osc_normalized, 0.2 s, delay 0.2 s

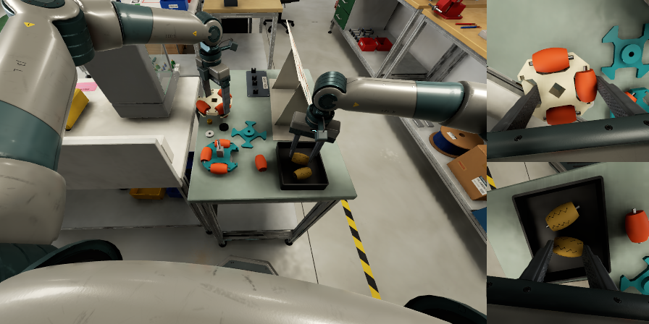R 538 -134 48, 0 0 -100, 19 98 0, 55. L 720 203 88, 0 0 -100, -63 -77 0, 106. Base. Head 8 56. Camera 128 10 586, 55 8 -83, 15 -99 0

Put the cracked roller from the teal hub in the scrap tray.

[0.000, 0.000, 0.000, 0.000, 0.000, 0.000, -0.12, 0.000, 0.000, 0.000, 0.000, 0.000, 0.000, -0.04, 0.000, 0.000, 0.000, 0.000, 0.000]
